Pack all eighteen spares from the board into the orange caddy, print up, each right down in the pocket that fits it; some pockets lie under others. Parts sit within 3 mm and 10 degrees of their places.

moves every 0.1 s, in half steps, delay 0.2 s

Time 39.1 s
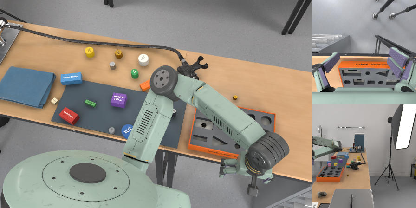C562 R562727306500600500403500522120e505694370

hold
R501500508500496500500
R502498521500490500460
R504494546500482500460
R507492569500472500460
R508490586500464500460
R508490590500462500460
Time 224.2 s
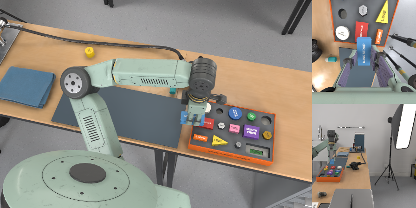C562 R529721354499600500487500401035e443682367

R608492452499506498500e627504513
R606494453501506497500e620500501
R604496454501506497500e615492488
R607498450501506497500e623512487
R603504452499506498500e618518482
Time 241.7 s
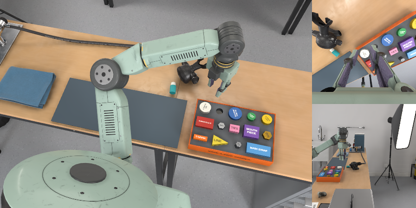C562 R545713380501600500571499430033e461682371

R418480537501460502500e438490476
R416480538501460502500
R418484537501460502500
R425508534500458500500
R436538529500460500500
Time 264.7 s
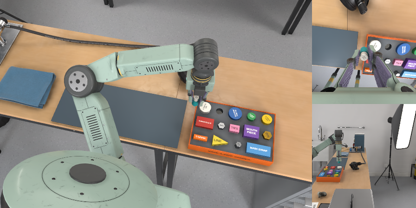C562 R532720371500600501599500487022e445683368

R565528499501512497500
R536534502
R512530502
hold
R498506501
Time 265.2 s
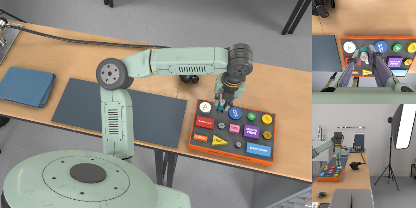C562 R553724369499600501597501476022e465683372

hold
hold
hold
R498514501
R500526500
R500530500
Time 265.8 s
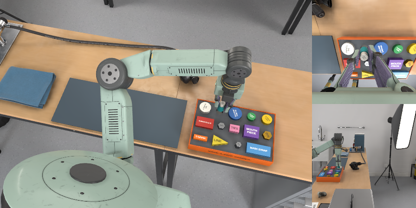C562 R553726369500600501597500476022e465684373

R500522500
R499520498
R500522500
R500520500
R500516500
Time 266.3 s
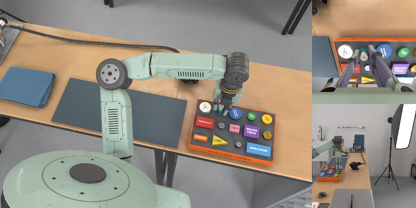C562 R553732368500600501597500476022e464686374

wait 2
R500502500
hold
R500502500498500501515
R500502500498500501506
R500502500500500500500
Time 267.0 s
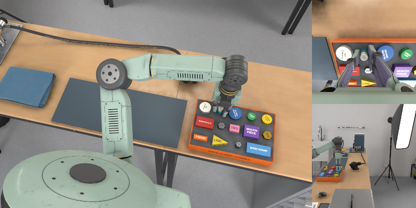C562 R553735369500600501597500476022e464688374

hold
R500498500
R500488500
R500474500
R500448500
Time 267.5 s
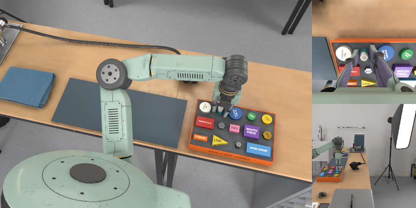C562 R553735369500600501597500476028e464688375

R499426498500500500540
R488414488500500500540
R474416474500500500540e488468481
R453438457500500500540e467478484
R440464445500500500540
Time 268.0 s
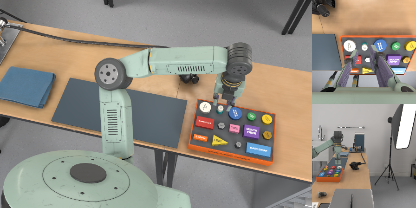C562 R551719367500600501597500476036e464682371

R438484446499500503540
R451492456499500503540
R465496469499500503540
R479498481498500501540
R490500491498500501537
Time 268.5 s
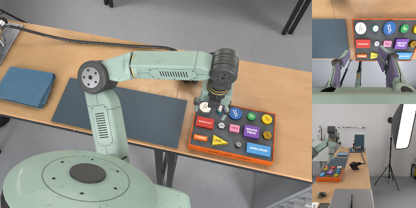C562 R538711355500600501597500476079e454678367

hold
hold
hold
hold
hold
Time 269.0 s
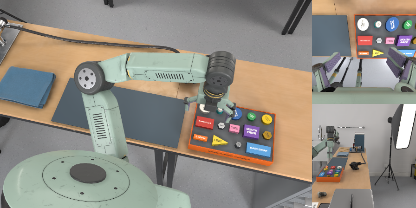C562 R536711353500600500597500476120e451678367

hold
hold
hold
hold
hold
